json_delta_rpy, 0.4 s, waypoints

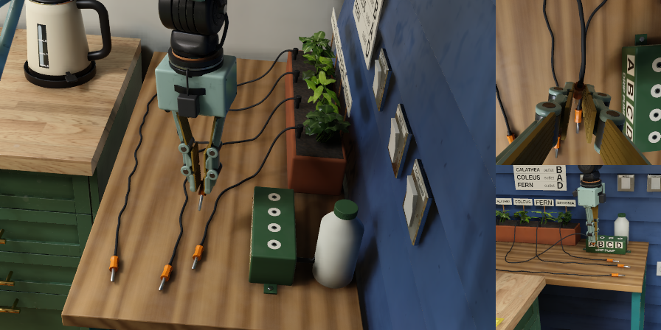R 610 -286 125, 0 -7 -100, -20 -98 7, 14. Camera -330 -349 843, 81 -2 -59, 3 -100 7

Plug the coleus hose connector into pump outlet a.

{"arm": {"position": {"x": 8.7, "y": -80.6, "z": 17.2}, "rotation": {"roll": -4.4, "pitch": -23.4, "yaw": -11.2}, "grip": 0.00}}
